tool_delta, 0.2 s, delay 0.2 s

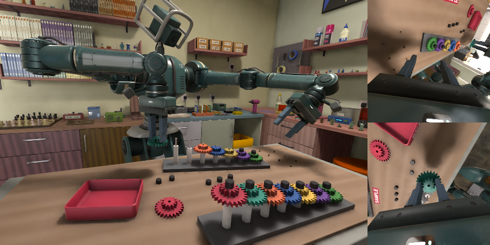R -76 153 518, 1 100 1, -79 0 62, 32. L 357 142 612, -67 74 -9, -74 -67 -8, 60. Base. Camera 278, 0 20 98, 100 -2 0

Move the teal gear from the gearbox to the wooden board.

R549526563500500500469 L500500500500500500500 B500500500
